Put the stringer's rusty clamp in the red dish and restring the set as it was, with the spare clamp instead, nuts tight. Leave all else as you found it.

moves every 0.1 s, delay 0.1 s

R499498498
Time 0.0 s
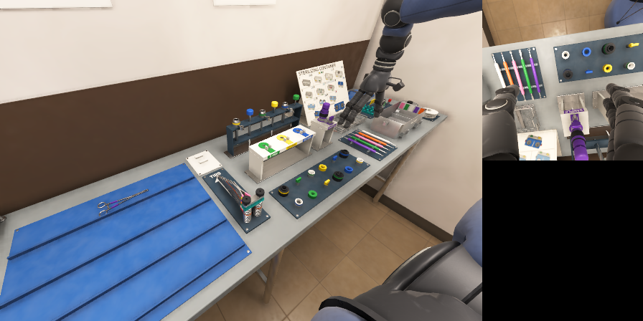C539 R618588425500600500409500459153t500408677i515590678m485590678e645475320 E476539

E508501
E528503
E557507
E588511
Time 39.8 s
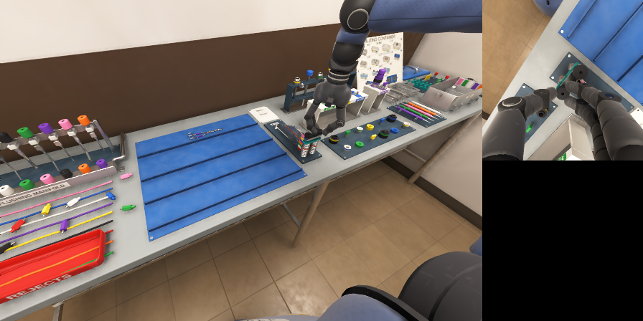C544 R572604397500600500406500533013t500478677i515514678m485514678e655502330 E486544

R499498498500454500500
R499498498501454499500e499497499
R499498498501455499500
R499498498500455500500e500498499
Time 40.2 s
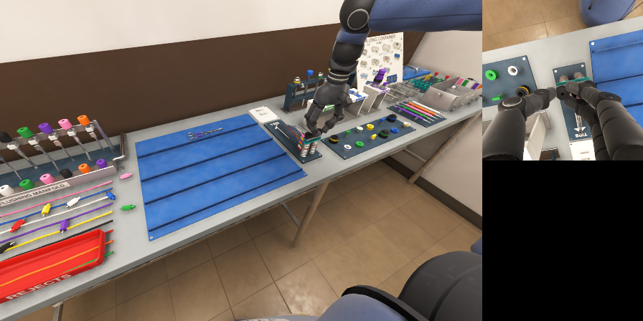C544 R572604397500600501407500464013t500478677i515514678m485514678e655500329 E486544

R499498499500454500500
R499498499500454500500
R499498498500454500500e499497499
R499498498500455499500
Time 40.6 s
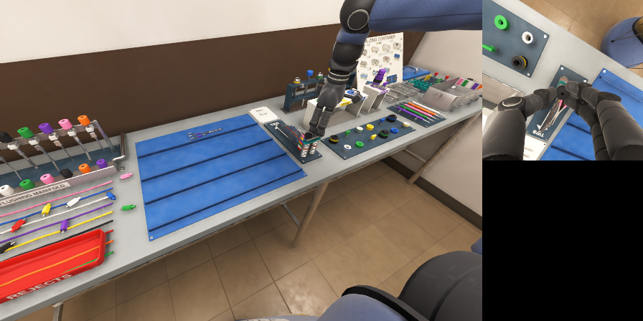C544 R572604397499600500445500416013t500478677i515514678m485514678e654499329 E486544

R499497499501455499500
R499498499500454500500e500498498
R499498498500454500500
R499497498500455500500e499497499
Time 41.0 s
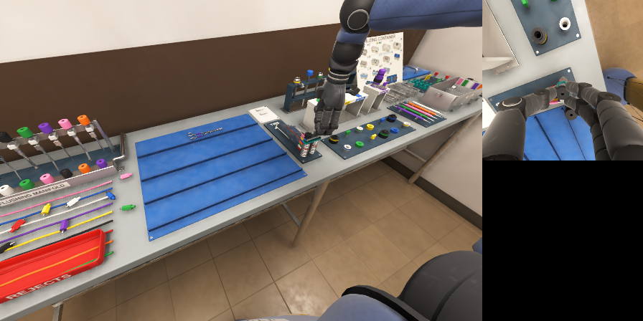C544 R572603397500600500513500401013t500478677i515514678m485513678e653496328 E486544

R499497499500455500500
R499498499501454500500e499497499
R499498498501453500500
R499497498501452499500
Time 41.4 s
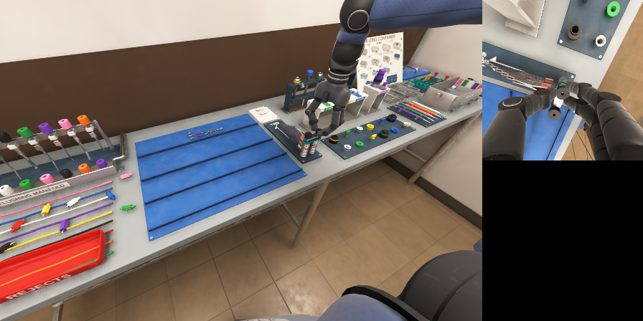C544 R572604397500600500574500433013t500478677i515514678m485513678e653494328 E486544

R499498499500452499500e498496500
R499498499500453500500
R499497498500453500500e499496498
R499497498500452500500
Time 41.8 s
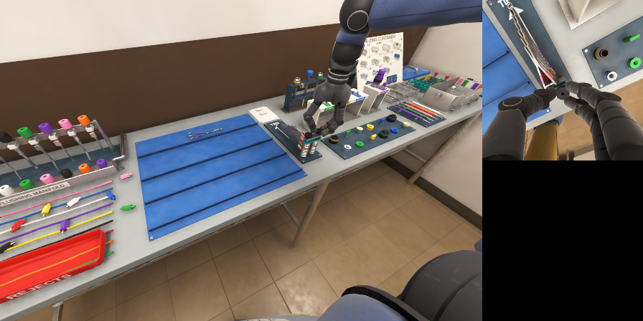C544 R572603397500600500600500509013t500478677i515514678m485514678e651492327 E486544

R499498499500452500500e498496499
R499498499500453500500
R499497498501455500500e498496499
R499497499501471500500
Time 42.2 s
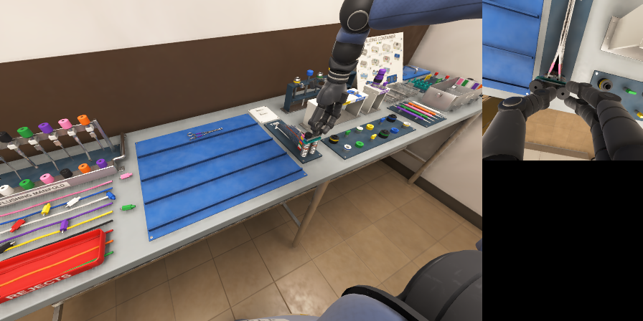C544 R572603397500600500575500567013t500479677i515514678m485514678e651490327 E486544

R499497499500490500500
R499498499500498500500
Ri500494498m500493498
Rt500506498i500496499m500496499
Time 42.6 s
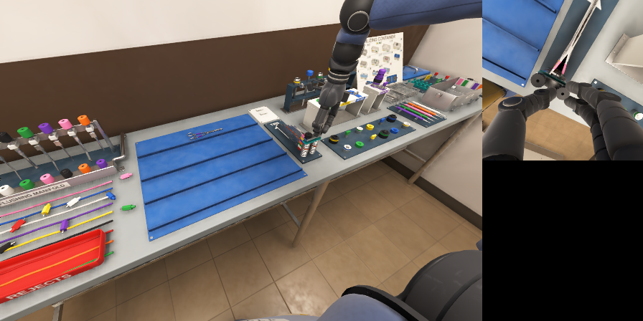C544 R572604397500600500562500579013t500479677i515514678m485514678e650489326 E486544

R499498499500501500500t500502499i500498499m500498499e502506502
R499497499500502500500t500499500i500501500m500500499e505510502
R499496499500505500500t500498500i500502500m500502500e506512502
R499494498500510500500t500497500i500503500m500503500e505511502
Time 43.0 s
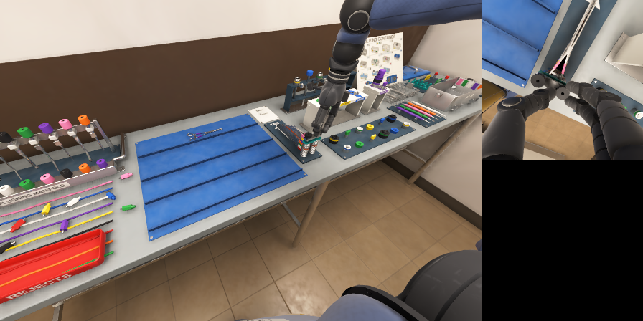C544 R572603397500600500564500577016t500477677i515516678m485515678e651490327 E486544

R499493498500524500500t500496500i500504500m500504500
R499493499500538500500i500506500m500508500
R499494499500545500500t500500499i500505500m500506500e503506501
R500497499500547500500t500502500i500504500e502505501
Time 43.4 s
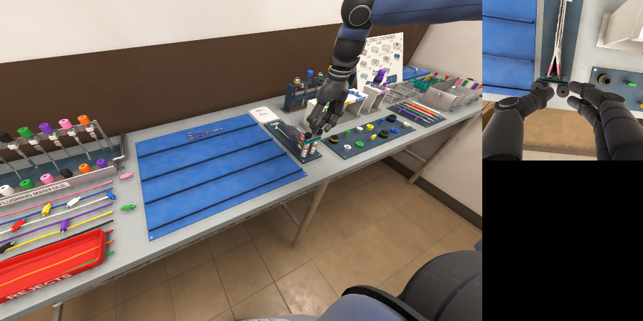C544 R572601397500600500594500534026t500473677i515521678m485522679e653494327 E486544

R500499498500547500500t500502500
R499499498500547500500e502507502
R499499499500547500500
R499498499500546500500e501503501
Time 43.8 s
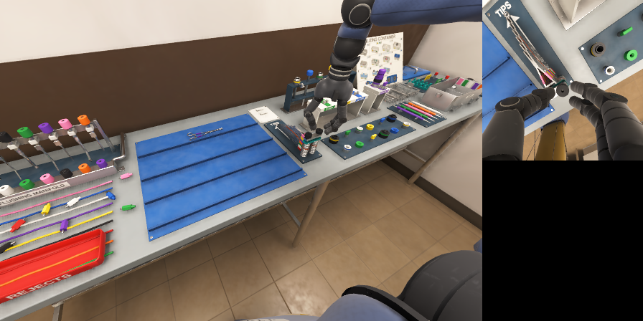C544 R572601397500600500593500463026t500475677i515523678m485523679e653496328 E486544

R499498499500545500500e500498499
R499498498500545500500
R499499498500546500500e503505501
R500499499500546500500
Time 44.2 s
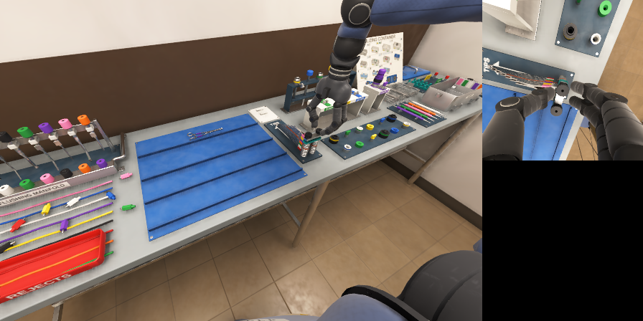C544 R572601397500600500547500412026t500475677i515523678m485523679e653496328 E486544

R499498499500546500500e503506501
R499499499500547500500
R499498499500547500500e502505501
R499498499500547500500
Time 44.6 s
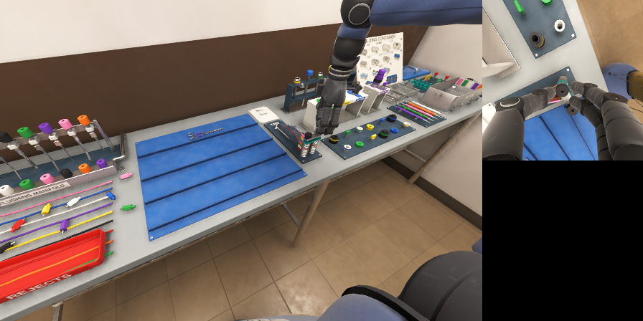C544 R572601397500600500486500401026t500475677i515524678m485523679e654497328 E486544

R499498499500547500500e503506501
R499499499500546500500
R499498499500546500500e502505501
R499499498500547500500
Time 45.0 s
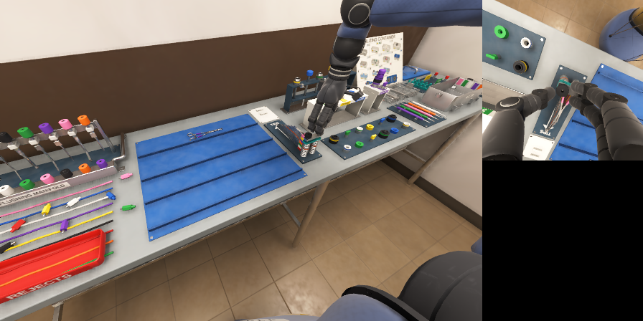C544 R572601397500600500424500435026t500475677i515524678m485523679e654499329 E486544

R499498498500547500500e503506500
R499499499500547501500
R499498499500547500500e503505500
R500499498500546500500
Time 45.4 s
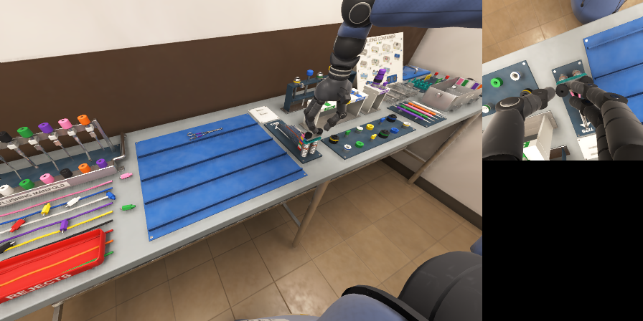C544 R572601397500600500401500511026t500475677i515524678m485523679e655501329 E486544

R499498498500546500500e502504501
R499498499500547500500
R499498499500547500500e502505501
R499499499500547501500
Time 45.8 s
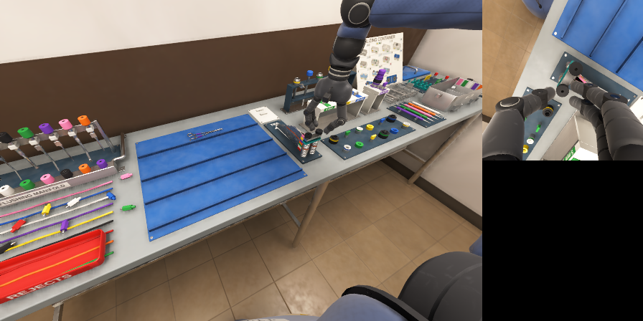C544 R572601397500600500426500568026t500475677i515524678m485523679e655502330 E486544

R499499499500547500500e502504500
R499500498500546500500
R499501499500546500500e502506501
R499503499500538500500
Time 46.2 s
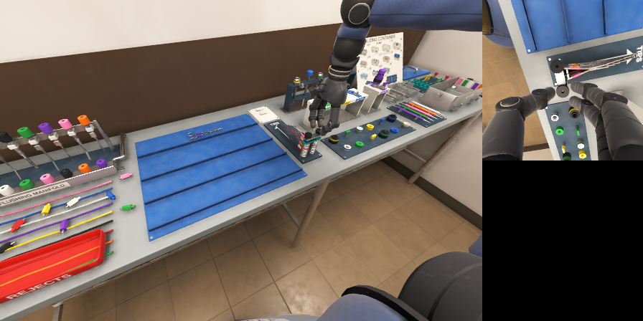C544 R572601397500600500489500599026t500475677i515524678m485523679e656503330 E486544

R499505499500524500500
R499504498500512500500
hold
hold
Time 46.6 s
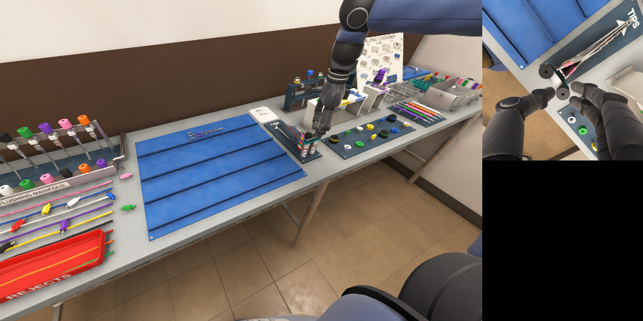C544 R572603397500600500522500598026t500475677i515524678m485523679e656505331 E486544

Rt500501500i500499500m500498500
R500499499501499500500t500506500i500494500m500494500
R500499500501498500500
R500499499500498500500t500502500i500494500m500494500
R499499499500498500500t500500499i500494499m500494499
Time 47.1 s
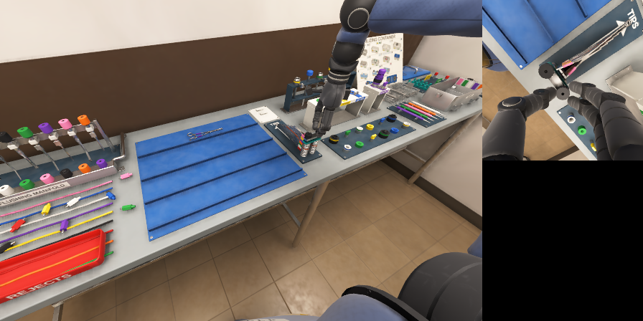C544 R572603397500600501520500598019t500478677i515519678m485518679e656506331 E486544

R499499499500498500500i500494499m500494499
R499498499500497500500i500495500m500499500
R499498499500495500500t500505499i500499500m500498499
R499498498500491500500t500509497i500497498m500496498e500499499
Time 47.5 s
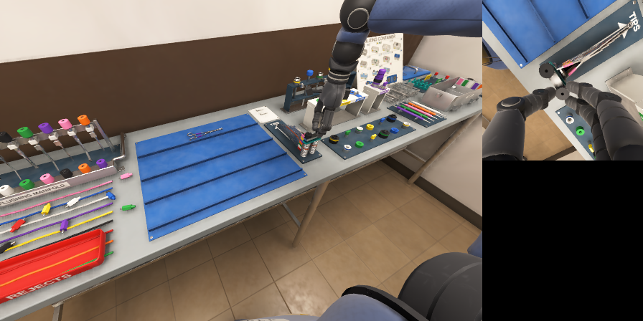C544 R572604397500600500517500599016t500477677i515515678m485515678e656506331 E486544

R499498498500477500500t500512496i500494497m500493497
R499498499501462500500i500493497e500499499
R499498499501456499500m500492497
R499498499500455499500e500498500
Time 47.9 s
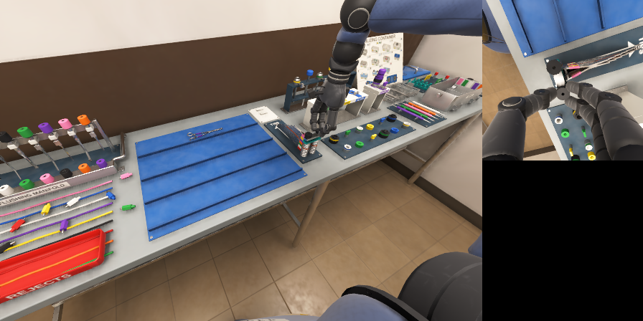C544 R572604397500600500482500598014t500479676i515515678m485515678e656505330 E486544

R499498499500454500500
R499498499500454500500e500499499
R499498499500454499500
R499497499500454499500e500497499
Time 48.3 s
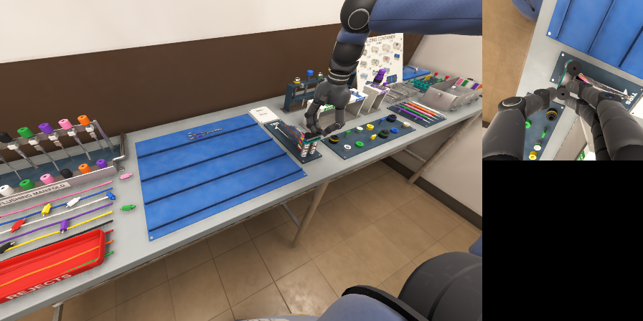C544 R572604397500600500423500563013t500479676i515515678m485514678e656503330 E486544

R499498499500455500500
R499498499500455500500e502499498
R499498499500454500500
R499498498501454500500e500498498
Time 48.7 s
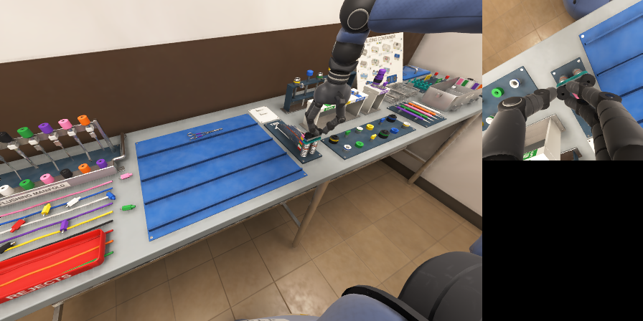C544 R572604397500600500400500498013t500479676i515515678m485514678e655502330 E486544

R499498499501455500500
R499497498500455499500
R499498498500454499500e499497500
R499498499500454500500
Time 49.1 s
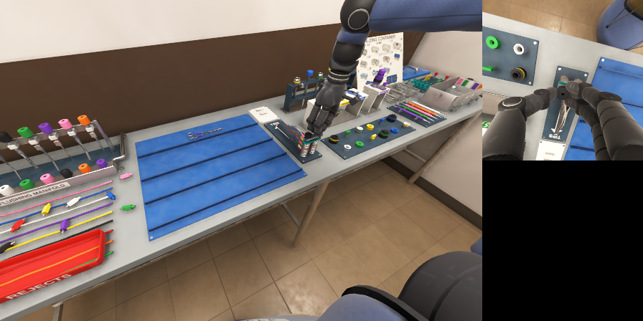C544 R572604397500600500425500434013t500479676i515515678m485514678e655500329 E486544

R499497498500454500500e500497498
R499498498501455500500
R499498498501455499500e500498499
R500497498500454499500
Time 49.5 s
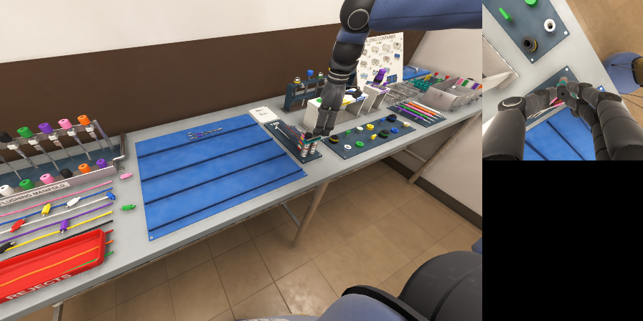C544 R572604397500600500486500401013t500479676i515515678m485514678e654499329 E486544

R499498499500454500500e499497499
R500498499500454500500
R500497498501455500500
R500498498501455500500e499498499
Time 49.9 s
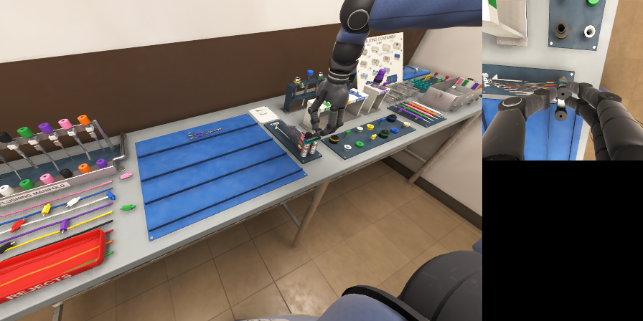C544 R572604397500600500554500416013t500479676i515515678m485514678e653496328 E486544

R500498499500454499500
R500497499500453499500e499496499
R500498499500453500500
R500498499501453500500e499496498
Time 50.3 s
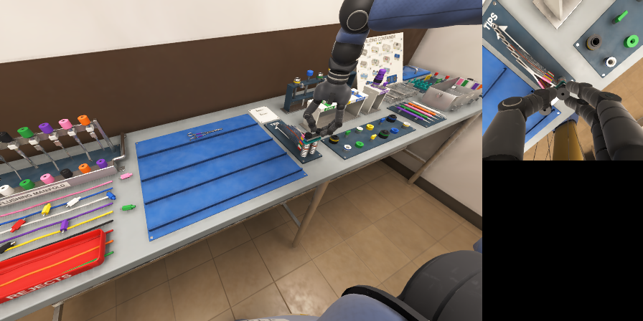C544 R572604397500600500596500471013t500479676i515515678m485514678e653494328 E486544

R500497499501453500500
R500497499500452499500
R500498499500452499500e498496499
R500497499500454500500i500493497m500494498
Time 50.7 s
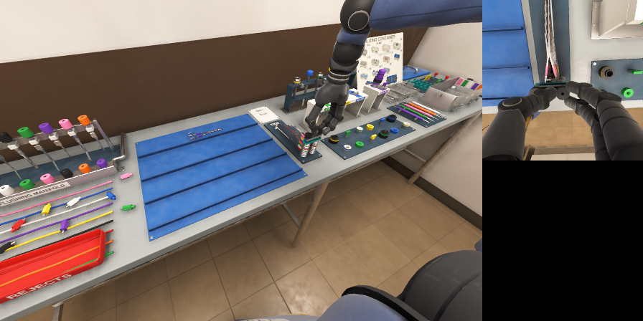C544 R572604397500600500586500551013t500479676i515515678m485514678e651491327 E486544

R500497499500469500500
hold
R500498499501498500500
hold
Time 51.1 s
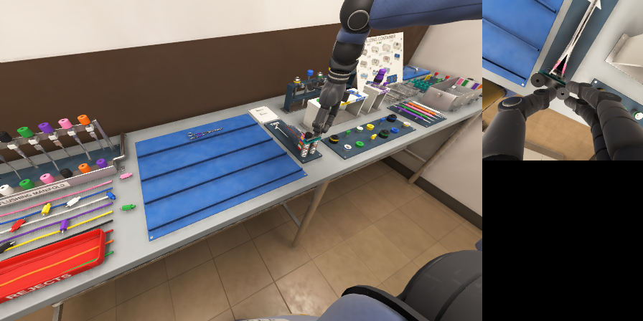C544 R572603397500600500562500579013t500479676i515515678m485514678e651491327 E486544

R499498499500500500500
hold
hold
hold
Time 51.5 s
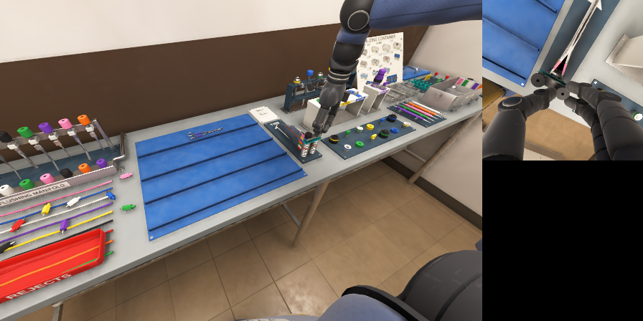C544 R572603397500600500561500579013t500479676i515515678m485514678e651491327 E486544

R499498499500500500500
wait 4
R500498499500501500500t500506498i500496499m500497499
R500497499501503500500t500501500i500499500m500499500
R499495499501506500500t500499500i500501500m500501500
R499494499500511500500t500498500i500503500m500503500
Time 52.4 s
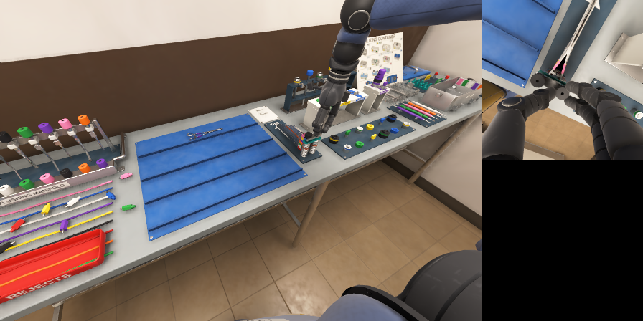C544 R572603397500600501564500577015t500477677i515515678m485515678e651491327 E486544

R499493499500525500500t500497499i500504499m500504499
R499492498500540500500t500497500i500504500m500504500e502503500
R500494498500546500500t500498500i500506500m500506500e502503500
R499496499500546500500t500501500m500505500e502506502
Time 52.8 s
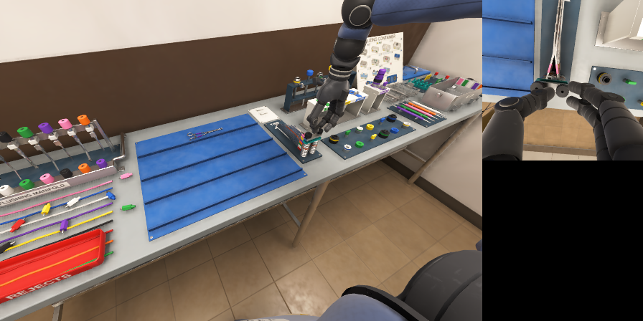C544 R572601397500600501591500541022t500474677i515519678m485519678e652491326 E486544

R499498499500547500500m500504500e503508502
R499499499500547500500t500501500
R499498499500547500500e503507502
R499498499500547501500
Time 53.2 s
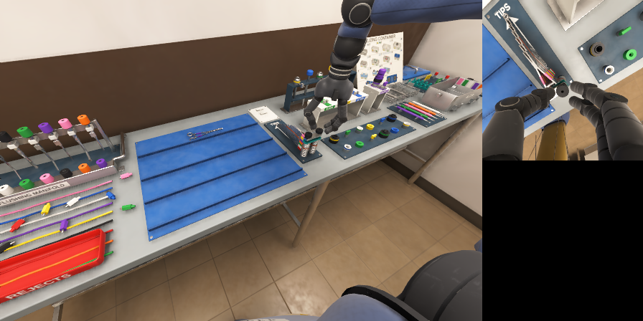C544 R572600397500600500595500470026t500475677i515523678m485523678e653493327 E486544

R499499498500547501500e503506501
R500499498500546500500
R499498499500546500500
R499499499500547500500e501506502
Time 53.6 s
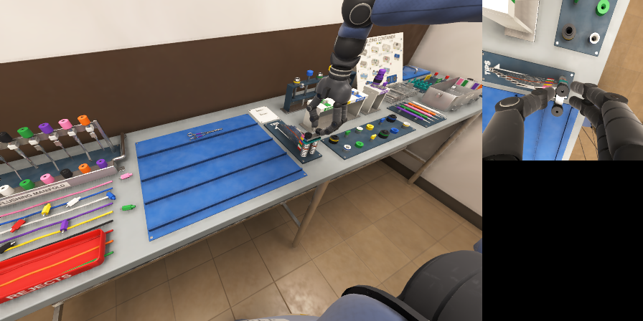C544 R572601397500600501552501415026t500475677i515523678m485523678e654496328 E486544

R499498499500547500500
R499498499500547500500e502505501
R499498499500547500500
R499498498500547500500e503506501
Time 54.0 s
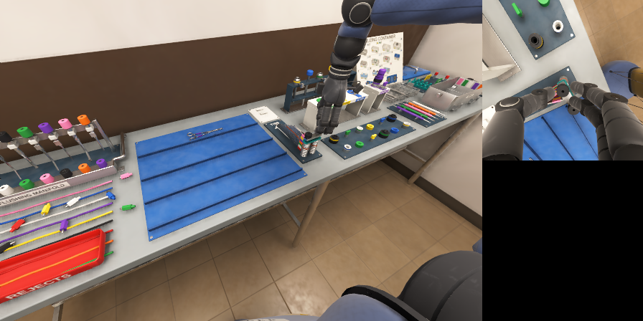C544 R572600397500600500482500402026t500475677i515523678m485523678e654497328 E486544

R499499498500546500500
R499498499500546500500e503506501
R499499499500547501500
R499499499500547501500e502505500
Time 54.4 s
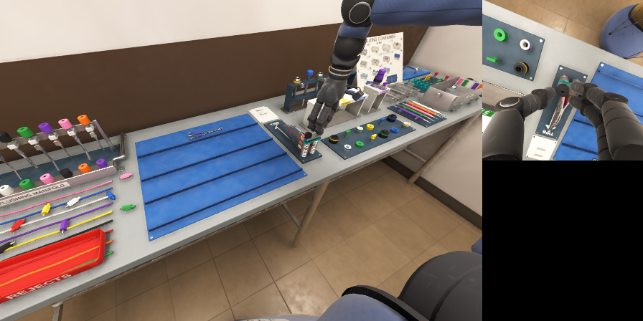C544 R572600397500600501416500446026t500475677i515523678m485523678e655500329 E486544

R500499499500547500500
R499498499500547500500
R499498498500547500500e502505501
R500498498500546500500
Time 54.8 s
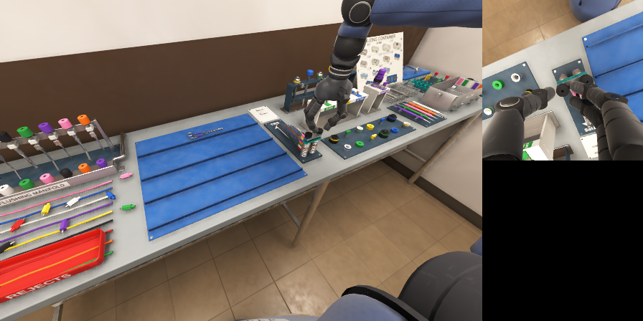C544 R572600397500600500401500516026t500475677i515523678m485523678e655501329 E486544

R499498499500546501500e502505501
R499499499500547501500
R499498498500547500500e502505501
R499499498500547500500
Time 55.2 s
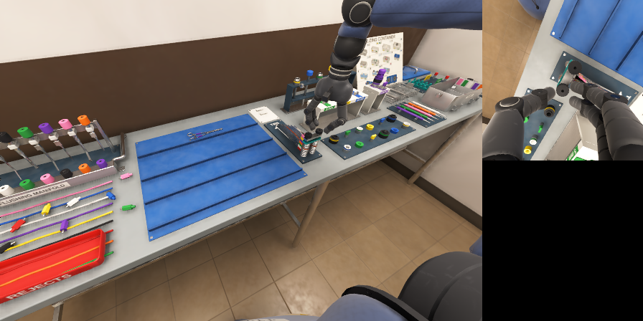C544 R572601397500600500436500577026t500475677i515523678m485523678e656503330 E486544

R499499499500547500500e501505501
R499500499500546500500
R499501499500545501500e502506501
R499504499500535501500
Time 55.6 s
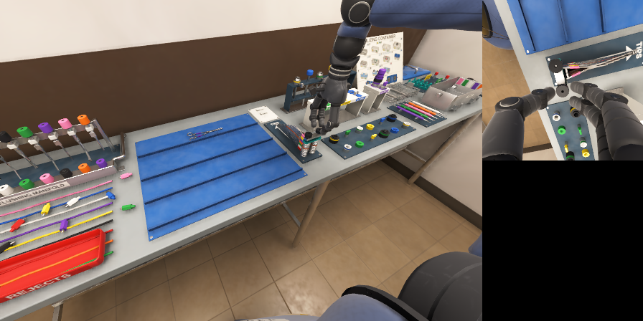C544 R572601397500600500494500600026t500475677i515523678m485523678e656504330 E486544

R499505498500522500500
R499504498500511500500
hold
hold
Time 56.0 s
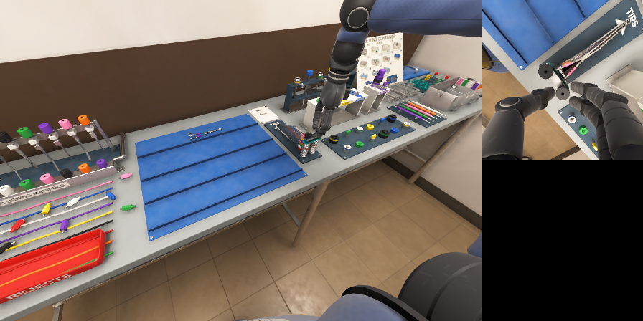C544 R572603397500600500523500597026t500475677i515523678m485523678e656506331 E486544

R499498499501498499500t500503500i500498500m500498500
R500498499t500505500i500496500m500495500
R499498499500498500500t500505500
R499498499500497500500t500500499i500496500m500495500
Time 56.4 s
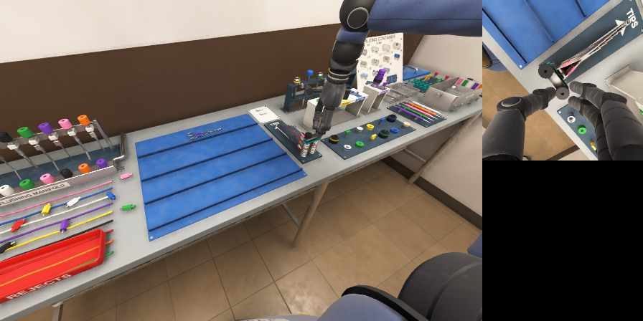C544 R572603397500600501521499598021t500477677i515521678m485521678e656506331 E486544

R500498499500497500500t500499499i500496500m500495500
R499498499500498500500i500496500m500495500
R499498499500496500500i500496500m500495500
R499498499500491500500i500496500m500498500
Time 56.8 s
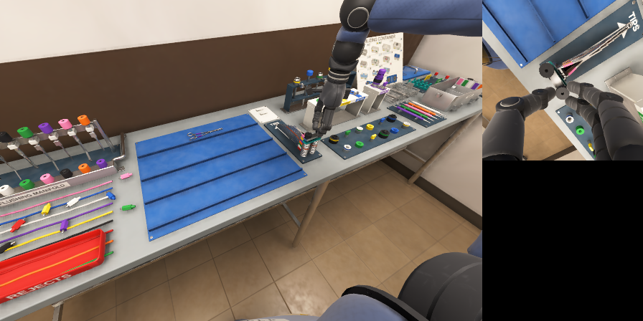C544 R572603397500600500516500599017t500476676i515516678m485515678e656506331 E486544

R499499498500477500500i500496500m500501500e500499499
R499499498500462499500t500502499i500499499m500498499
R499498498500455499500t500506498i500496498m500495498e500498499
R499498499500454500500t500509497i500493497m500492497
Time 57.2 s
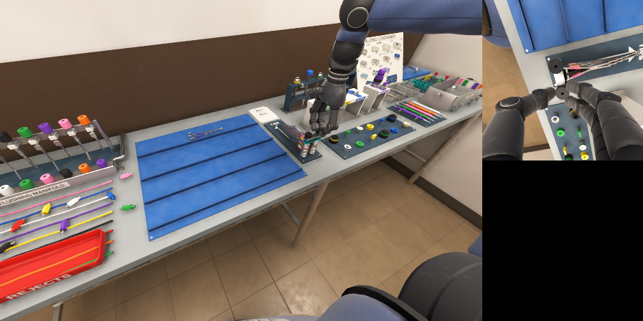C544 R572603397501600500466500594015t500477676i515515678m485514678e656504330 E486544

R499498499500454500500m500492497e501498498
R499498498500455500500i500493497
R499498498500455499500t500508498e500498499
R499498498500454499500
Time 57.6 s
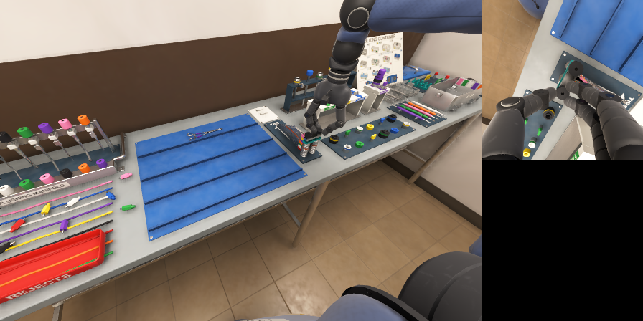C544 R572603397500600500418500557013t500478676i515515678m485513678e655503330 E486544

R499497498500454500500e500498499
R500498498500454500500
R499498498500454499500e501499499
R499498498500455499500
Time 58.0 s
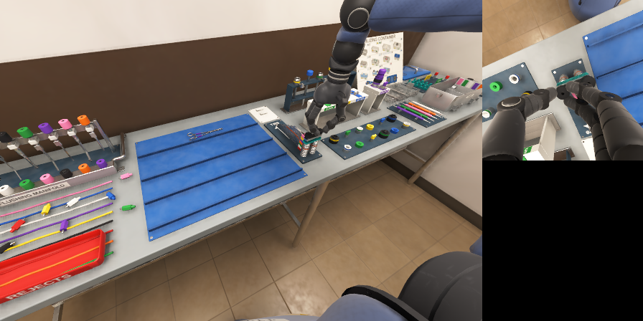C544 R572603397500600500402500481013t500478676i515515677m485513678e655501330 E486544

R499498498500455500500e500499499
R500498498500454500500
R500498498500454500500e500497498
R500498498500454499500
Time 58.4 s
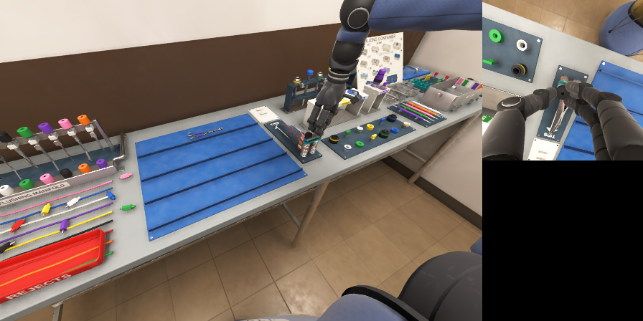C544 R572603397500600500438500422013t500478676i515515677m485513678e655499329 E486544

R500498498500454499500
R500498499500455500500e500498499
R500498499500455500500
R500498498500454499500e499497499
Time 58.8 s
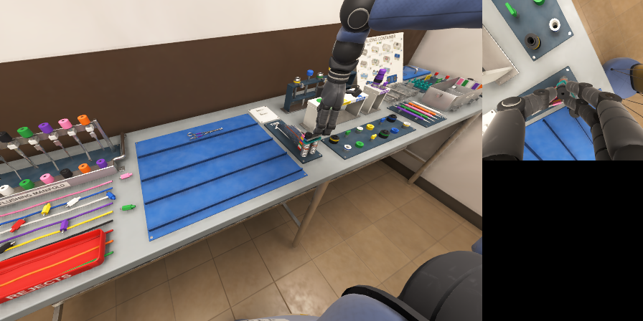C544 R572603397500600500494500400013t500478676i515515677m485513678e654498329 E486544

R500498499500454499500
R500498499500455500500e499497499
R500498499500455500500
R500498499501454499500
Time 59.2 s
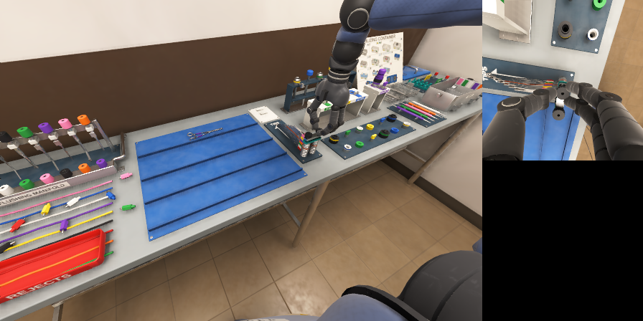C544 R572603397500600500561500420013t500478676i515515677m485513678e653496328 E486544

R500498499501454499500e499497499
R500497499500455500500
R500498499500455500500e498497499
R500498499500454499500
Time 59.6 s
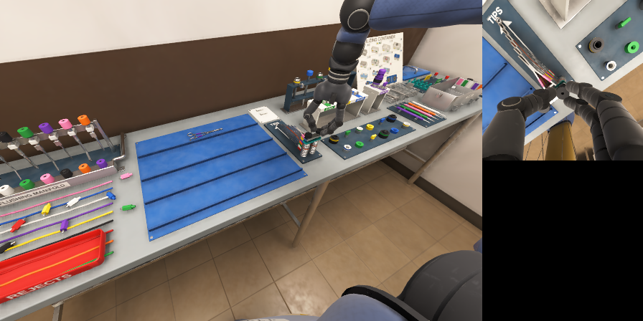C544 R572603397500600500598500479013t500478676i515515677m485513678e653495328 E486544

R499497499500454499500e498496499
R499498500500454500500
R499497499500454500500e499496499
R499497499500454500500
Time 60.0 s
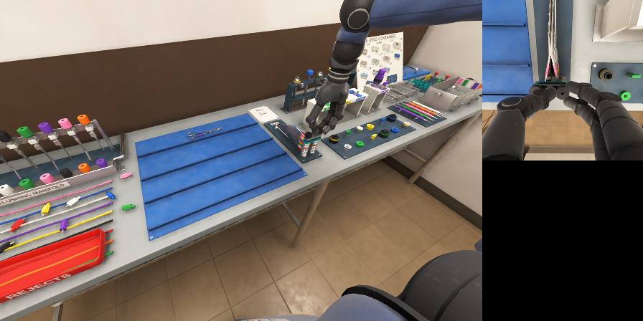C544 R572603397500600500588500548013t500478676i515515677m485513677e652492327 E486544

R499498499500465499500
R499498499500484500500
hold
hold
